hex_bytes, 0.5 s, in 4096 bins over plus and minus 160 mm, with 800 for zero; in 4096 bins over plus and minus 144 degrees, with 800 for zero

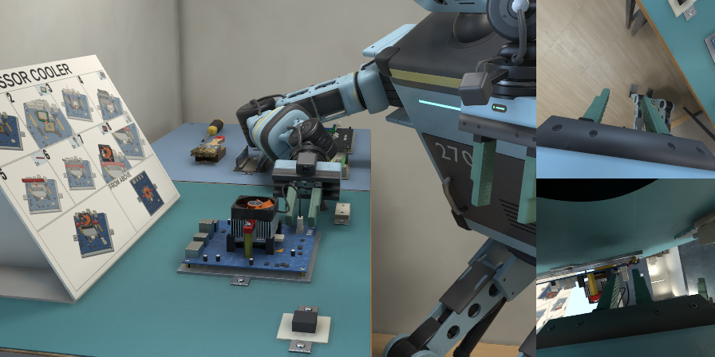R 52 311 865, -15 35 -92, 99 0 -16, 24. L 260 204 618, 0 100 0, -46 0 89, 54. Base. Camera 348, 0 28 96, 100 -1 0

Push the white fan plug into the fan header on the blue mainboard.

7957F76C77FF825801C8D80080080080080080082E800800800
